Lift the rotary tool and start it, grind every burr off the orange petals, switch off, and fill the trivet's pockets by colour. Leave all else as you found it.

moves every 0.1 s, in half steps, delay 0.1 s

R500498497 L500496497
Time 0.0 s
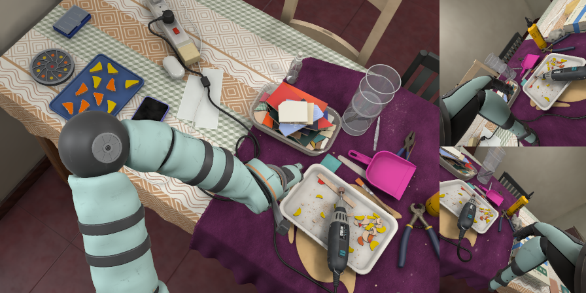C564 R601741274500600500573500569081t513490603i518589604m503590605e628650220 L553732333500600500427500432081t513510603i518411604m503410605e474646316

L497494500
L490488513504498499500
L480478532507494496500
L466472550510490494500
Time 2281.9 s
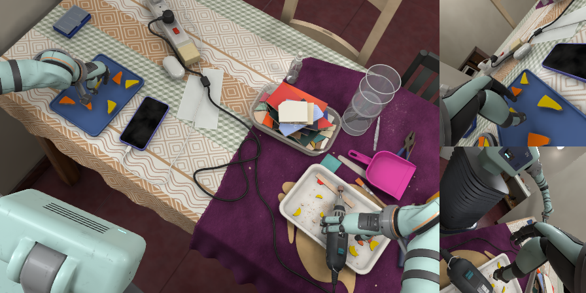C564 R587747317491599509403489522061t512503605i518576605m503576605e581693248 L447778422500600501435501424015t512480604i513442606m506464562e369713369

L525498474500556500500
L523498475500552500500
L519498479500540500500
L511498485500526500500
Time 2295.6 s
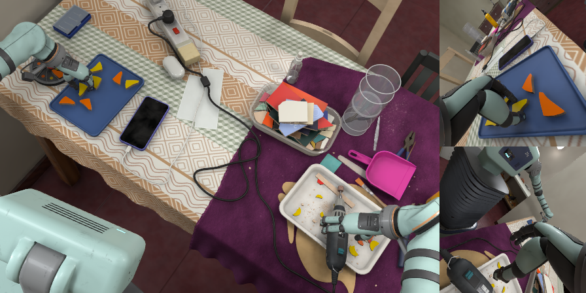C564 R587747317491599509403489522061t512503605i518576605m503576605e581693248 L432786427501600500401500511013t512479604i513444606m506463557e373731369

Lm499500504
hold
hold
hold
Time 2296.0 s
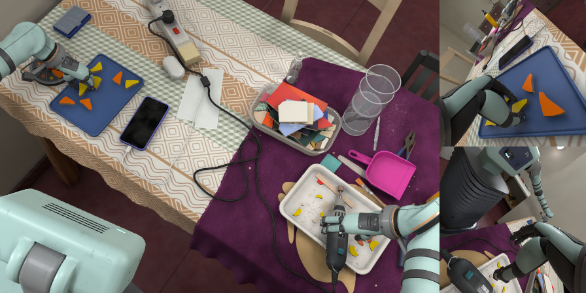C564 R587747317491599509403489522061t512503605i518576605m503576605e581693248 L432786427501600500401500511015t512480604i513441606m505463562e373731369

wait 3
L499488498500496500500
L500480500500490500500
L503480500500476500500
L503486500500460500500
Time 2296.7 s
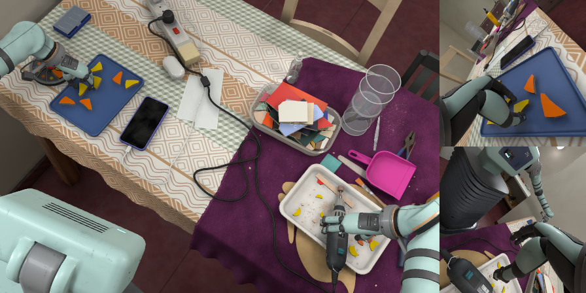C564 R587747317491599509403489522061t512503605i518576605m503576605e581693248 L432785427500600500400500508015t512480604i513441606m505463562e372730369

L503492500500456500500
L503494500500462500500
L502494499500478500500
hold
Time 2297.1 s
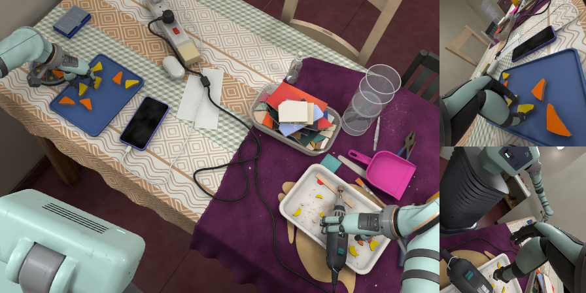C564 R587747317491599509403489522061t512503605i518576605m503576605e581693248 L433783428500600500403500476015t512480604i513441606m505463562e367725366

hold
L499504498502500499500
L499510498
L499512498
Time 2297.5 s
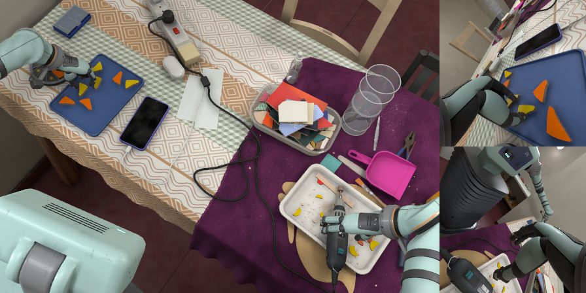C564 R587747317491599509403489522061t512503605i518576605m503576605e581693248 L433784428500600500403500475015t512480604i513441606m505463562e367725366

L499510498
hold
hold
hold
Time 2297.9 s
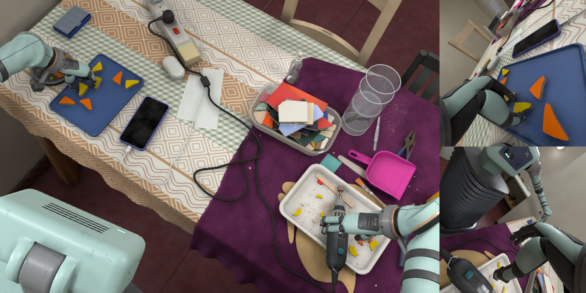C564 R587747317491599509403489522061t512503605i518576605m503576605e581693248 L432786428501600500403501475015t512480604i513441606m505463562e367727366

L500498497t500495500i499505500
hold
Lt500495500i500506500
Lt500501500i500504499
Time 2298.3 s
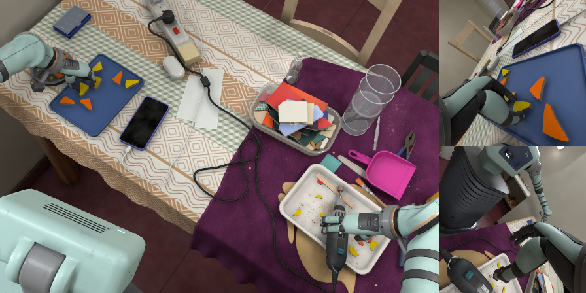C564 R587747317491599509403489522061t512503605i518576605m503576605e581693248 L433786428501600500403501475011t512477604i512443606m505463562e368727366

L499498498t501497499i501507498m500500499
Lt501495499m500500497
Lt501494499
Lt500495499i500504499m500500497
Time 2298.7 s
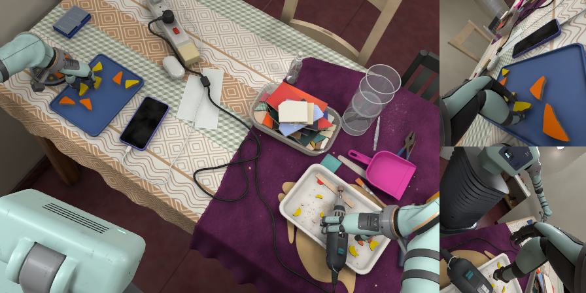C564 R587747317491599509403489522061t512503605i518576605m503576605e581693248 L433786428501600500403501475010t513477604i513446605m505463561e368728366

hold
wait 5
Lt500498500i500502500
Lt500500501i500501500
Lt500501500i500499500
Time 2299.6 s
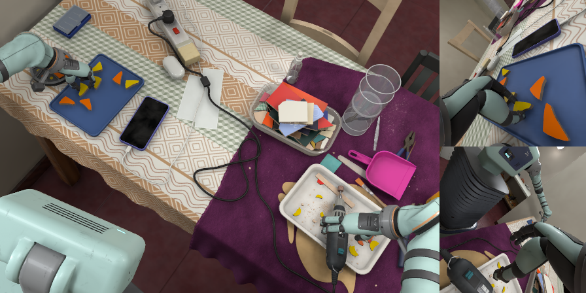C564 R587747317491599509403489522061t512503605i518576605m503576605e581693248 L433786428500600500403501475010t512477605i513446605m505463558e368727366

Lt500502500i500498500
Lt500503500i500497500
Lt500503500
hold
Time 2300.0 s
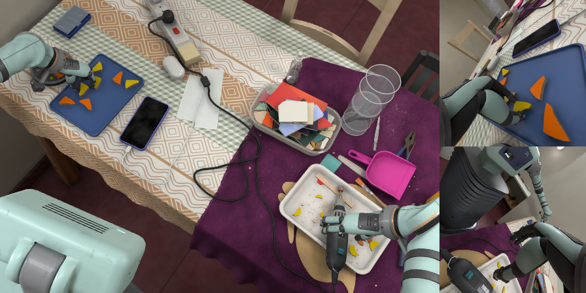C564 R587747317491599509403489522061t512503605i518576605m503576605e581693248 L433786428500600500403501475013t512479605i513443605m505463558e368727366

Lt500503500
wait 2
Lt500502500
Li500499499
hold
Li500499500
hold
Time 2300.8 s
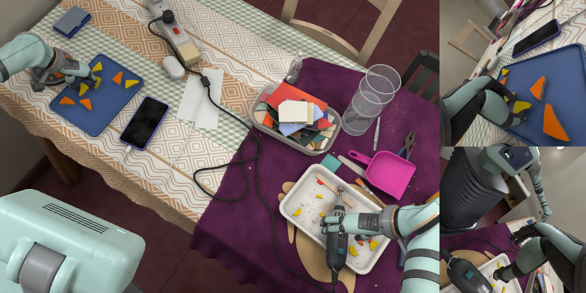C564 R587747317491599509403489522061t512503605i518576605m503576605e581693248 L433786428500600500403501475016t512481605i513442605m505463558e368727366

hold
Lt501500499i500501500
hold
L500496497500504500500
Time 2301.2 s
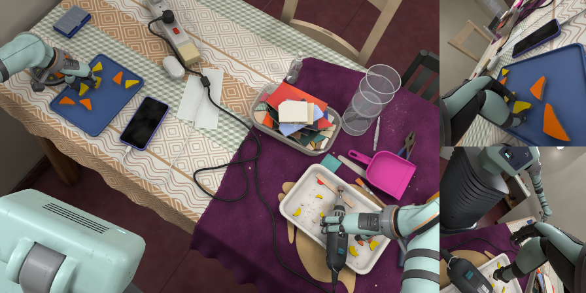C564 R587747317491599509403489522061t512503605i518576605m503576605e581693248 L433786428500600500403500475016t513481604i513442605m505463558e368727366

L502496496501510502500t500499501
L502496496501514502500
L502496496500514500500m500500502
L502496496502510499500i500499500
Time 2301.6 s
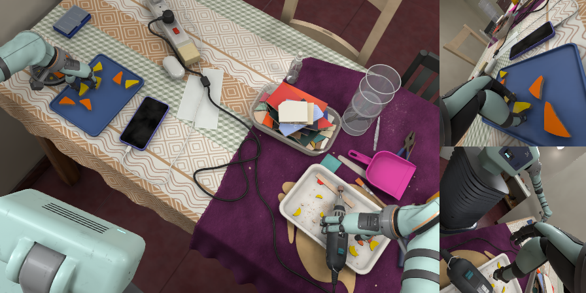C564 R587747317491599509403489522061t512503605i518576605m503576605e581693248 L433786428500600501402500483015t513481605i513442605m505463558e369728367

hold
L497496497500502500500m500500501
Lm500500501
L500496497i500501500m500500501
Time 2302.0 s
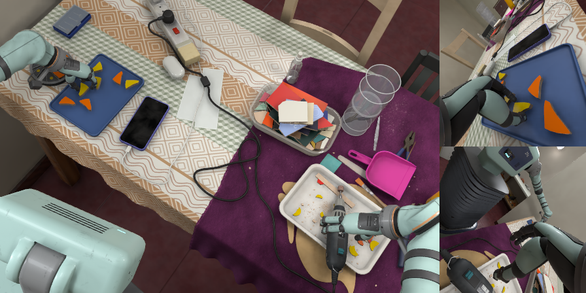C564 R587747317491599509403489522061t512503605i518576605m503576605e581693248 L433786427500600501401500486016t513480605i513441605m505464560e369729367

Lt500493500i500504500m500500503
Lm500500502
Li500505500
Lt500498499i500501500
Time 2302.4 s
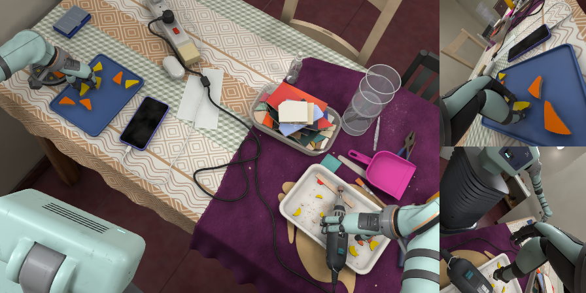C564 R587747317491599509403489522061t512503605i518576605m503576605e581693248 L433786427500600501401500486010t513476605i513443605m505464562e369729367

Lt500495498i500505499m500500499
Lm500500498
Lt500494499i501506499m500500497
Lm500500497
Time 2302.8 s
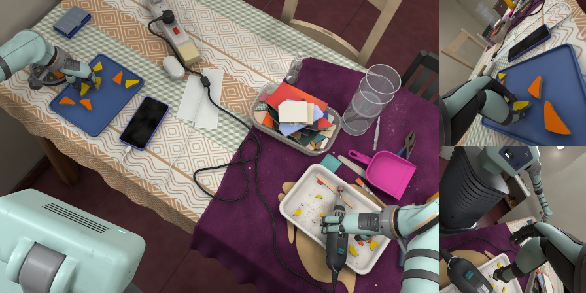C564 R587747317491599509403489522061t512503605i518576605m503576605e581693248 L433786427500600501401500486009t513475604i512444606m505464561e369729367

Lt500495499
Lm500499498
hold
hold
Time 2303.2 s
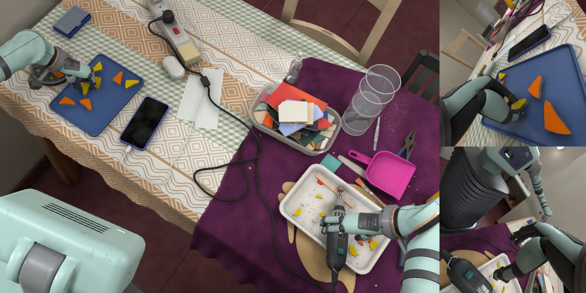C564 R587747317491599509403489522061t512503605i518576605m503576605e581693248 L433786427500600501401500486006t513473604i513446605m505463557e369729367

hold
hold
L499486498
L499474498
L500464497
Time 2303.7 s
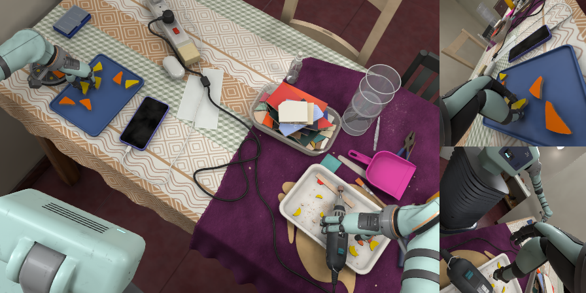C564 R587747317491599509403489522061t512503605i518576605m503576605e581693248 L433785428500600501401500486006t513473604i513446605m505463557e369728367

L500460497
L499472498
hold
L500494497
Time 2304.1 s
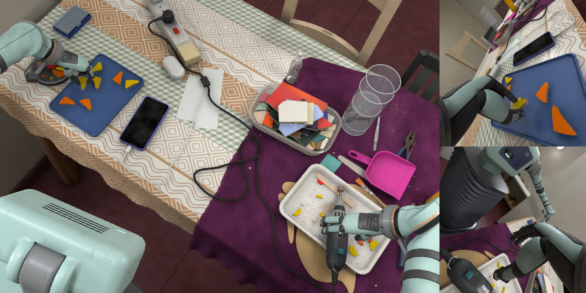C564 R587747317491599509403489522061t512503605i518576605m503576605e581693248 L433779428500600501401500486006t513473604i513446605m505463557e368725367

hold
B500501500
B499510500
B498525500
L491502502 B497538500
